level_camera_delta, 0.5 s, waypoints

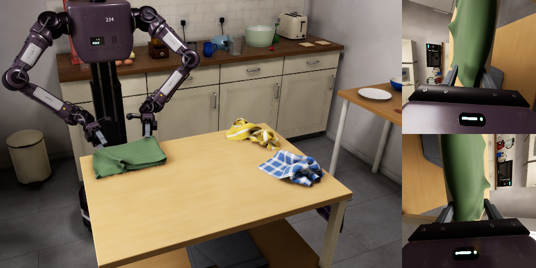R -417 766 1314, 58 33 -74, 13 -94 -32, 70. L -242 766 1386, 10 33 -94, -13 94 32, 52. Base. Camera 1597, 0 47 88, 100 0 0

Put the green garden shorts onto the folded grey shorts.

R500497499500500500452 L500497499500500500449 B500500500
